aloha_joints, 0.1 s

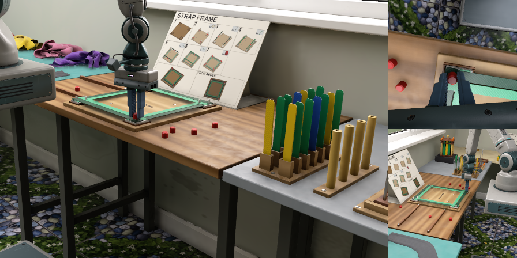R joints 41 40 -1 130 3 10 -56, 336 -245 43, 0 0 -100, -20 98 0, 15. Torso joints 526. Base. Camera -549 -1202 422, 73 62 -31, 65 -76 3
[0.712, 0.691, -0.014, 2.277, 0.049, 0.172, -0.975, 0.14, 0.526, 0.000, 0.000, 0.000]

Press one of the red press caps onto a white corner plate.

[0.714, 0.711, -0.013, 2.268, 0.048, 0.161, -0.975, 0.00, 0.526, 0.000, 0.000, 0.000]
